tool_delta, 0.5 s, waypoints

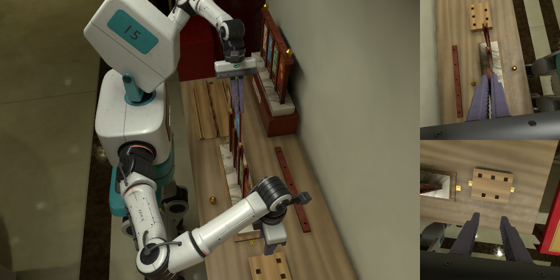R 105 933 417, 0 100 0, 15 0 -99, 40. L 52 834 846, 6 90 -43, -99 0 -15, 5. Base. Camera 2029, -4 76 65, 100 6 0

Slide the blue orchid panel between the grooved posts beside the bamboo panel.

R500500500500500500500 L437500633500500500495 B500500500
